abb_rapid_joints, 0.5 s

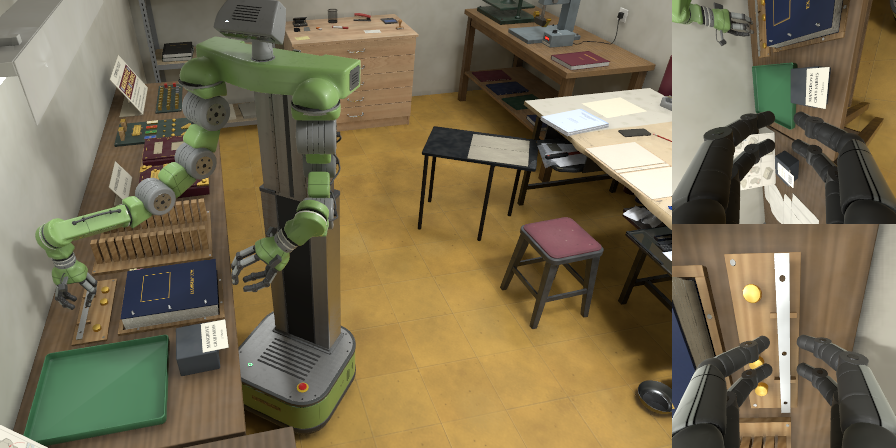R joints 19 23 31 44 42 -122 73, 586 -370 59, 0 0 -100, 64 -77 0, 29, tips 18 -23 147, 18 22 147, -18 23 146, -18 -22 147. L joints 26 -33 75 87 102 -138 0, 472 184 278, 46 -59 -67, -41 52 -74, 20, tips 18 18 147, 18 -18 146, -18 -18 146, -18 18 147. Torso joints 769. Base. Camera 1285 895 1208, -72 -38 -58, -46 89 -1
T_ROB_R: MoveAbsJ [18.9,23.4,31.4,44.0,42.3,-122.4,73.4], vmax, fine, tool0;
T_ROB_R: g_MoveTo 29.5;
T_ROB_R: Set_thumb [18.5,-23.1,146.5];
T_ROB_R: Set_index [18.4,22.4,146.7];
T_ROB_R: Set_middle [-18.4,22.7,146.4];
T_ROB_R: Set_ring [-18.4,-22.4,146.6];
T_ROB_L: MoveAbsJ [26.2,-33.5,75.3,87.4,102.2,-137.6,-0.4], vmax, fine, tool0;
T_ROB_L: g_MoveTo 20.1;
T_ROB_L: Set_thumb [18.4,17.9,146.6];
T_ROB_L: Set_index [18.4,-18.2,146.4];
T_ROB_L: Set_middle [-18.4,-18.2,146.4];
T_ROB_L: Set_ring [-18.4,17.6,146.8];
Set_torso [768.8];
Set_base [0.0,0.0,0.0];

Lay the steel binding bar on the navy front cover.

T_ROB_R: MoveAbsJ [18.8,24.3,28.5,43.3,40.1,-118.4,71.5], vmax, fine, tool0;
T_ROB_R: g_MoveTo 30.0;
T_ROB_R: Set_thumb [18.5,-23.3,146.6];
T_ROB_R: Set_index [18.4,23.1,146.8];
T_ROB_R: Set_middle [-18.4,22.8,146.5];
T_ROB_R: Set_ring [-18.4,-22.8,146.7];
T_ROB_L: g_MoveTo 19.6;
T_ROB_L: Set_thumb [18.4,17.9,146.7];
T_ROB_L: Set_index [18.4,-17.6,147.0];
T_ROB_L: Set_middle [-18.4,-17.6,147.0];
T_ROB_L: Set_ring [-18.4,17.7,147.0];
